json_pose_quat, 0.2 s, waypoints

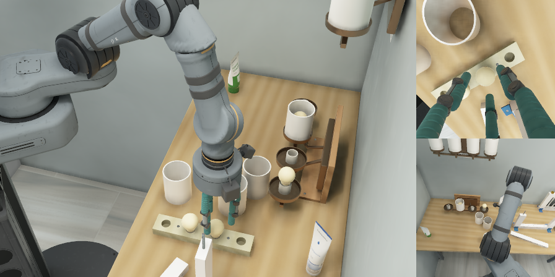R 391 -305 86, -1 1 -100, 89 -45 -1, 54. Camera 120 -940 1010, 26 67 -70, 93 -37 0
{"arm": {"position": [0.391, -0.305, 0.086], "rotation": [0.005, -0.852, -0.523, 0.001], "gripper": 0.054}}

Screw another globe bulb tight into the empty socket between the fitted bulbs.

{"arm": {"position": [0.390, -0.306, 0.060], "rotation": [0.004, -0.853, -0.522, 0.001], "gripper": 0.046}}
